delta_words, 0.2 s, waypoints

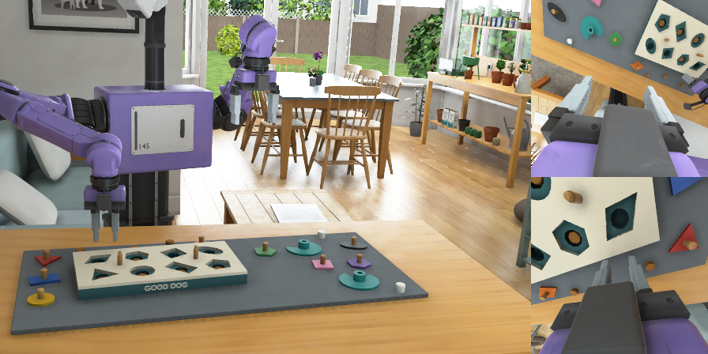R -363 578 1505, 0 100 -1, -99 0 -16, 34. L -15 292 1630, 0 100 0, -88 0 -48, 94. Base. Camera 658, 1 26 96, 100 -5 0

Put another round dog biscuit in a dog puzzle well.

R left 53 down 5 away 27 ccw 1 L right 0 tipaway 0 B500500500
